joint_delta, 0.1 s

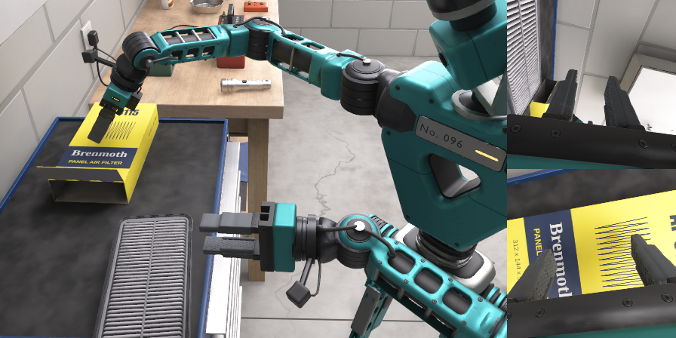R joints 84 95 -77 88 -110 72 40, 406 -666 105, 38 -38 -84, -71 -70 0, 94. L joints 75 16 -81 105 2 -38 -15, 508 -157 189, 64 -77 -5, 6 -1 100, 36. Torso joints 229. Camera 823 258 698, -55 -57 -60, -72 69 0

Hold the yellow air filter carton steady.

R501499502499500503498500 L530497448493565445491500 T498
